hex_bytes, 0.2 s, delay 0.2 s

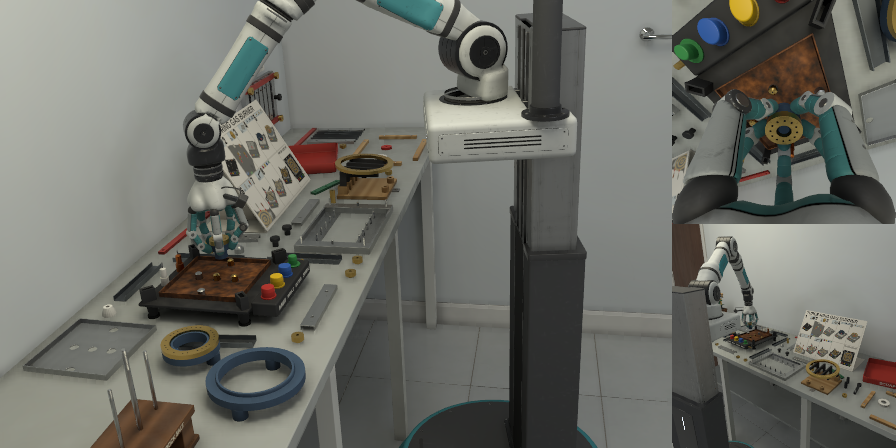R -295 601 1427, 0 100 0, -99 0 13, 34, tips 0 -25 145, 24 -7 146, 14 20 145, -14 21 145, -23 -8 145. Base. Camera 735, -3 37 93, 100 8 0

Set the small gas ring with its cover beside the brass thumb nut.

9B65CD829800800800E17800800800800800800800800800800800800800800800800800800
